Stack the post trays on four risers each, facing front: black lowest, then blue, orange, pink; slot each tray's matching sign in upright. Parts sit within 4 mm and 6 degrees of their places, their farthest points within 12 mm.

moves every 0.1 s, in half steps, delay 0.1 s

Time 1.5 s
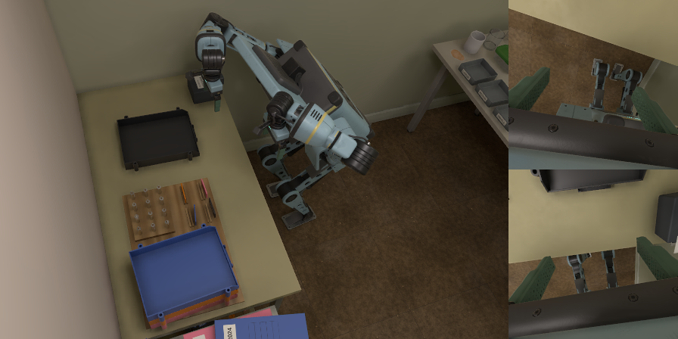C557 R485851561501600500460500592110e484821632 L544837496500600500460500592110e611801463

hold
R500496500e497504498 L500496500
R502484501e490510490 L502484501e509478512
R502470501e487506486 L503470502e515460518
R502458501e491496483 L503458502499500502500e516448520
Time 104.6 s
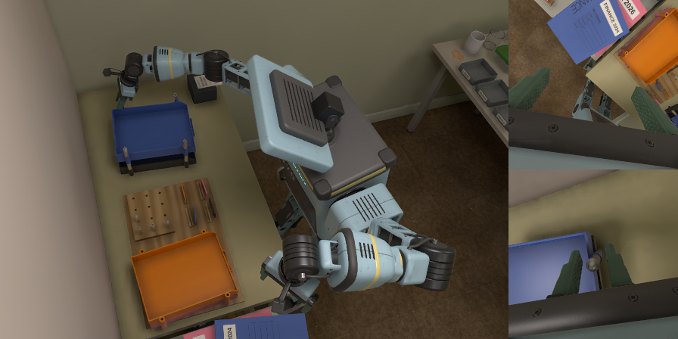C557 R391865563460591489473500596032e490811568 L539767337500600500422500562110e614730343

R509428481500500498500
R522452452501500496500
R534480424503498494500e512486516
R543494405503498492500
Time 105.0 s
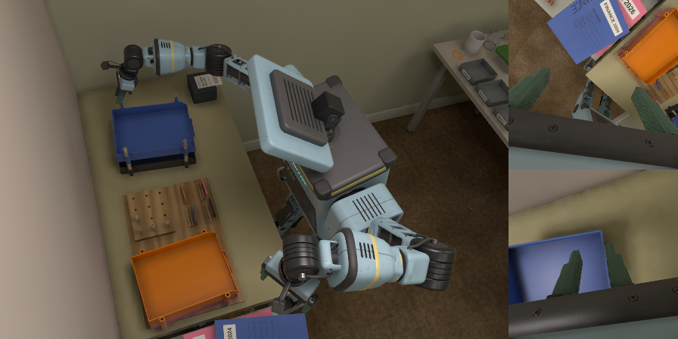C557 R395853556462592489473500596032e491807571 L539767337500600500422500562110e614730343

R546502395501498492500
R548510395501498492500
R548514395503498490500
R546514395503496490500
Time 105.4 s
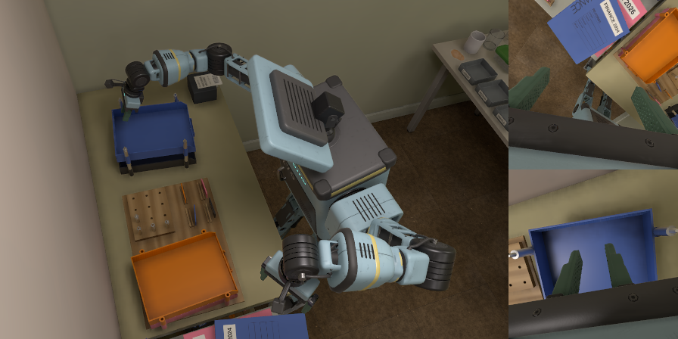C557 R405854534467594490472500596032e492806572 L539767337500600500422500562110e614730343

R546514395501496490500
R548514395501498490500
R548514397503498492500e473518462
R546514397503496492500e469518456
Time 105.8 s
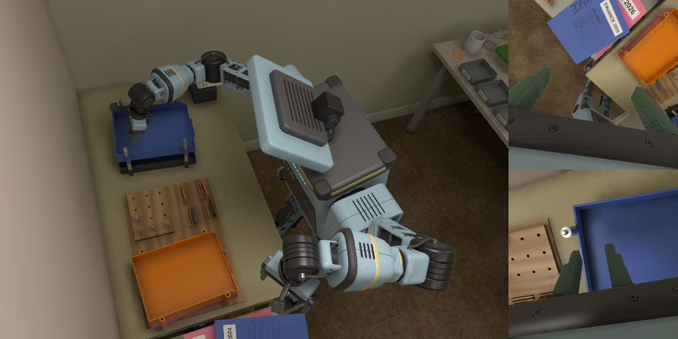C557 R415857511474596492470500595032e488811566 L539767337500600500422500562110e614730343

R546516395503496490500e468522448
R548516395503498490500
R548514395503498490500
R548514395503496490500
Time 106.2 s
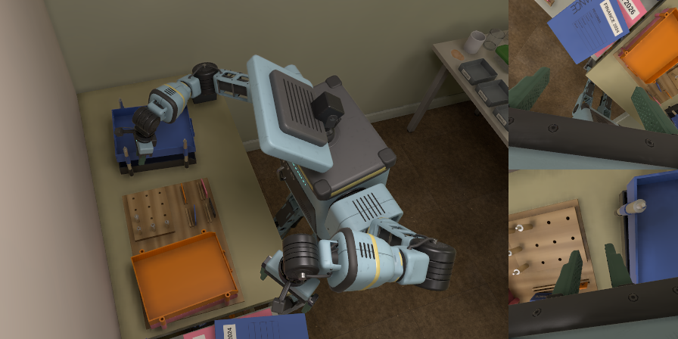C557 R425860488480598494468500595032e481815555 L539767337500600500422500562110e614730343

R548514397503496490500
R548514397503498490500
R546514397503498492500
R548514395503498492500e483512413
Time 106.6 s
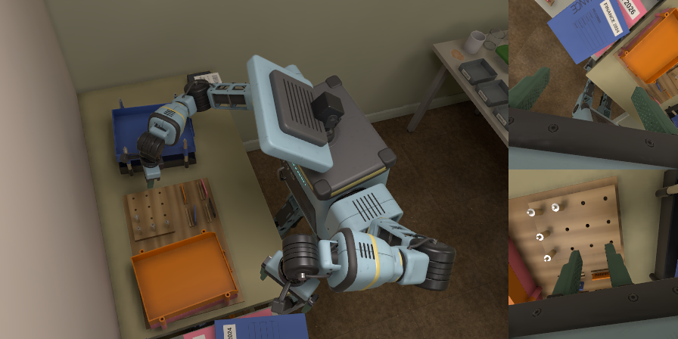C557 R435863466487599496466500594032e475821538 L539767337500600500422500562110e614730343

R548516397503498490500
R548514397503498492500
R548518397501496492500
R546516397501496492500
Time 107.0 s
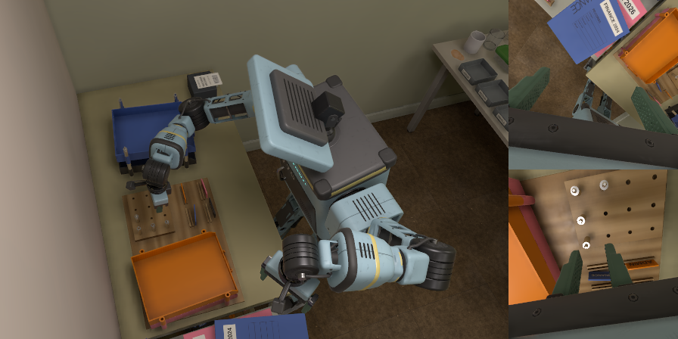C557 R445867443494600498464500593032e472824518 L539767337500600500422500562110e614730343

R545520399503498494500
R545524399503498494500
R539528414
R526528443500500498500
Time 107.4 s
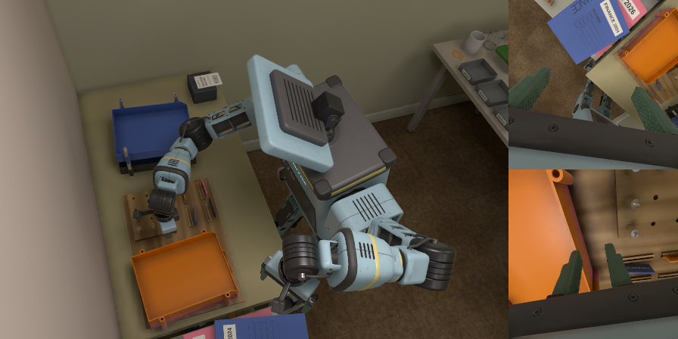C557 R455871421499600500463500593032e475826497 L539767336500600500422500562110e614730343

R514524472500500498500e508500473
hold
hold
R500500500
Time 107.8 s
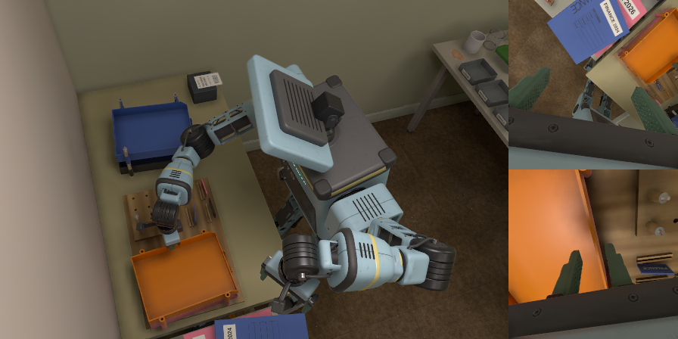C557 R457875416500600500463500593032e477826489 L539767337500600500422500562110e614730343

hold
R502508502
R503522506500498500500
R503540508
R499554504
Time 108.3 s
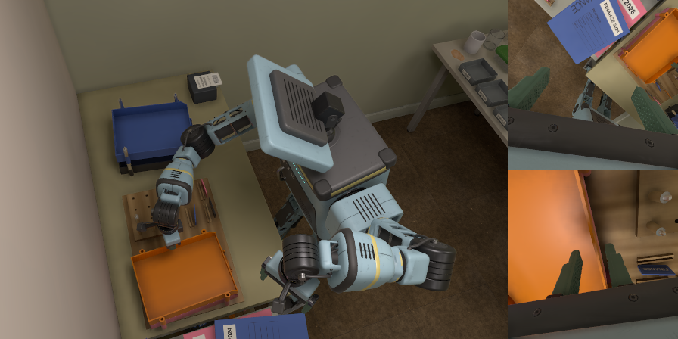C557 R458877416500600500462500593032e477827490 L539767336500600500422500562110e614730343

R498556502
R500546500
R500528500
R500512500
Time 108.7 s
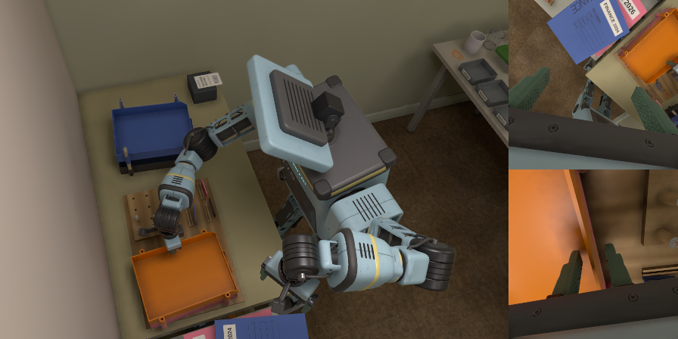C557 R458888417500600500462500593032e480832490 L539767336500600500422500562110e614730343

hold
hold
R500500500500500500468
hold
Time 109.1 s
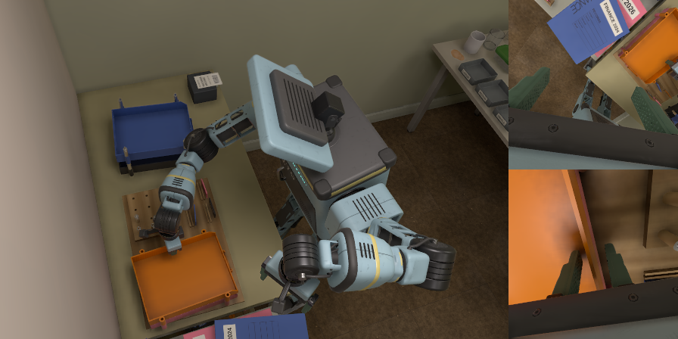C557 R458890417500600500462500592032e480833490 L539767337500600500422500562110e614730343

hold
hold
hold
hold
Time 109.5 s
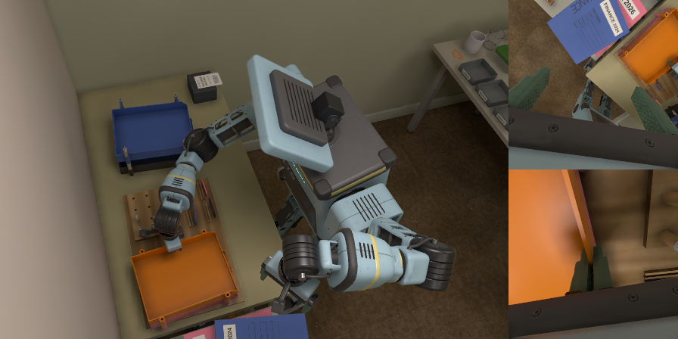C557 R458890417500600500462500593004e480833490 L539767337500600500422500562110e614730343

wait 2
R500484500
R500466502
R499434504
R498408514496502498500
R493400535496504498500e473466541
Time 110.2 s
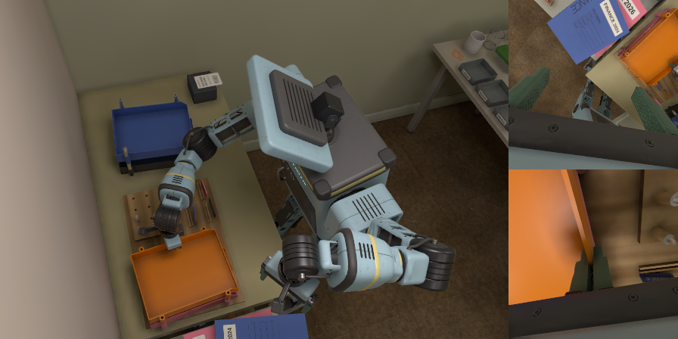C557 R458883418499600502462498592004e478830490 L539767336500600500422500562110e614730343

R487408557496504498500e470464559
R480422578496504498500e467458580
R476436590496504499500e470450595
R475452600498504500500e476454604
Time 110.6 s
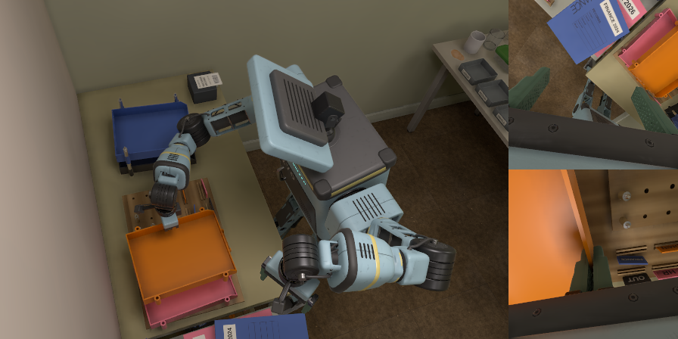C557 R455864429499600501464499593004e472822502 L539767336500600500422500562110e614730343

R472462605498504498500e491468604
R472474607e503482603
R472476609496504498500e511486602
R474482610496506498500e517488599
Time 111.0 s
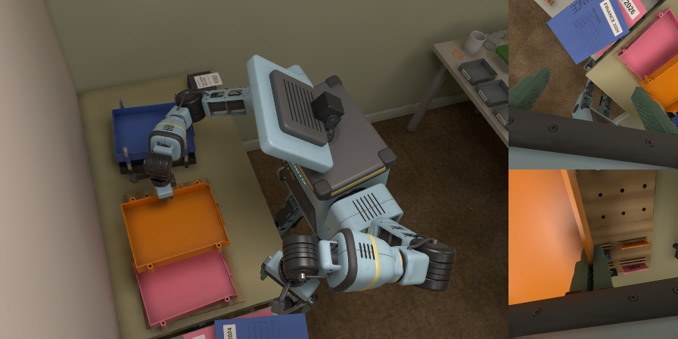C557 R449855451499600501466499594004e470814523 L539767337500600500422500562110e614730343

R472484609e522486596
R472484607498504500500e527482590
R470484607498504500500e529480586
R470482607496504499500e534478581
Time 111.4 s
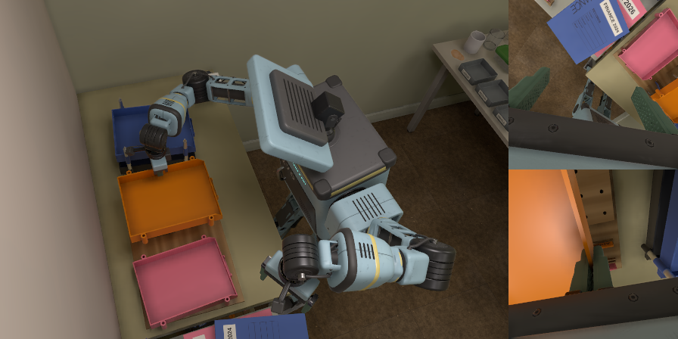C557 R443852475499600501468499595004e474811543 L539767337500600500422500562110e614730343

R472484609496506498500e536478577
R472482607e539476570
R472484607498504500500e540480564
R472482607496504499500e539476557
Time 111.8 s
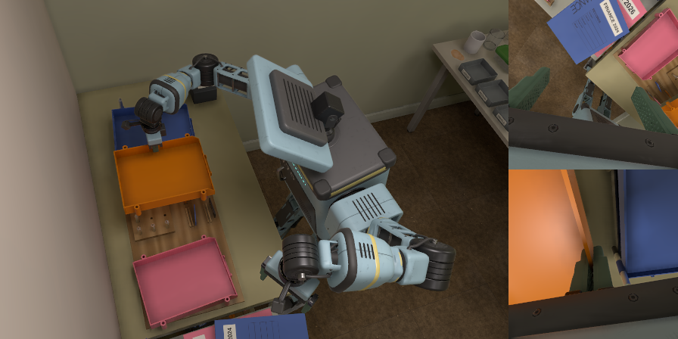C557 R437849499500600501471499596004e481807559 L539767337500600500422500562110e614730343

R474486608496506498500e538476551
R472482607
R472482607498504500500
R472488607498504500500
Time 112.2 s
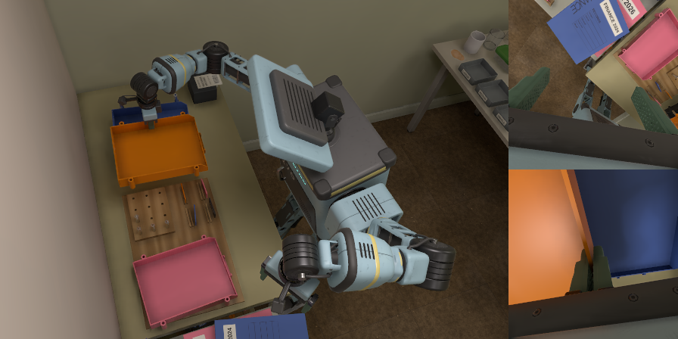C557 R431846522500600500473500596004e489802570 L539767337500600500422500562110e614730343

R470488607
R472490609496504499500
R472494607496506499500
R473504601
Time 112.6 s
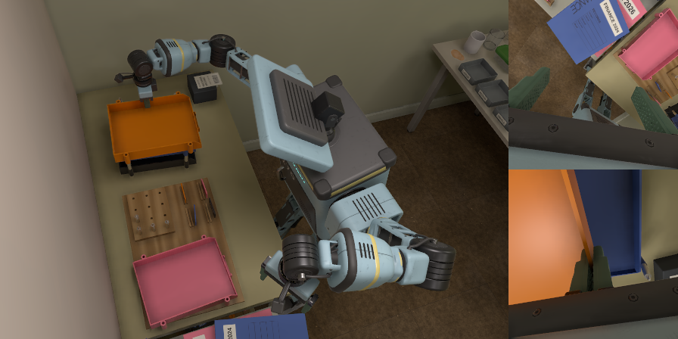C557 R425844546500600500475500597004e495799575 L539767337500600500422500562110e614730343

R476516590498504500500
R484528562
R492534531
R497530508
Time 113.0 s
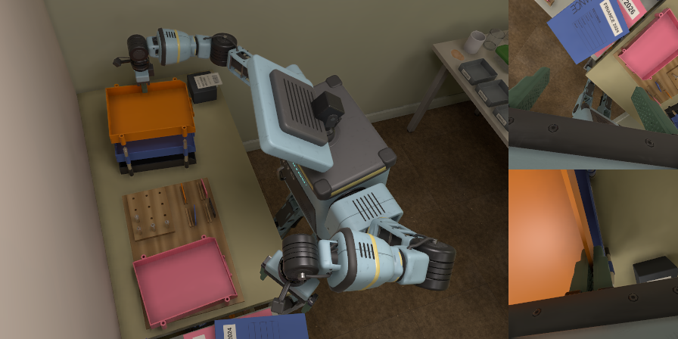C557 R420847565500600500477500597004e495799576 L539767337500600500422500562110e614730343

R500520498
R501510496
hold
hold
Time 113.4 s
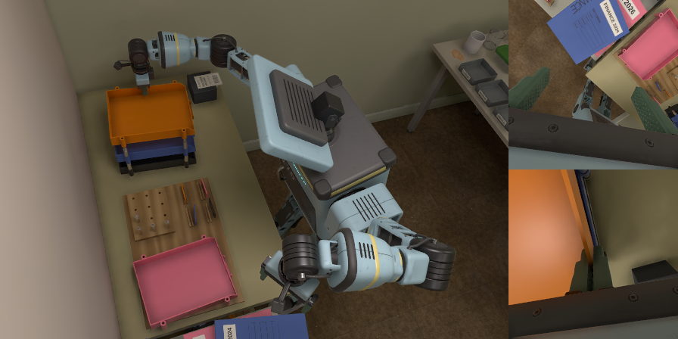C557 R419853567500600501477499597004e495800576 L539767337500600500422500562110e614730343

R502496498494500499500
hold
hold
hold
